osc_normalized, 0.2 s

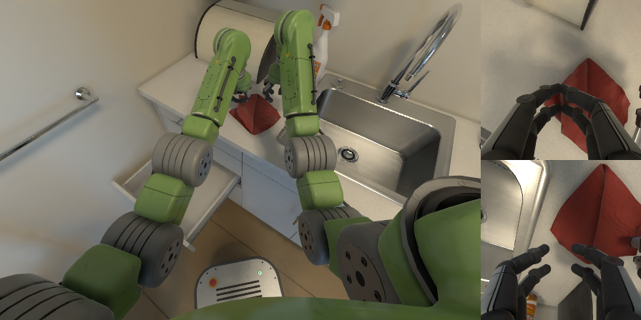R 652 -251 1001, 24 -8 -97, 33 94 0, 33, tips 18 -25 146, 18 25 147, -18 25 147, -18 -25 147. L 699 -114 984, 39 -13 -91, -33 -94 0, 0, tips 18 3 147, 18 -5 148, -18 -6 147, -18 9 147. Camera 104 -14 1471, 53 -9 -84, -17 -98 0

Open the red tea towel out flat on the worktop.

[0.011, 0.007, -0.057, 0.000, 0.000, 0.000, 0.46, 0.000, 0.000, 0.000, 0.000, 0.000, 0.000, 0.000, 0.000, 0.000, 0.000, 0.000, 0.000, 0.000, 0.000, 0.000, 0.000, 0.000, 0.000, 0.99, 0.000, 0.000, 0.000, 0.000, 0.000, 0.000, 0.000, 0.000, 0.000, 0.000, 0.000, 0.000]
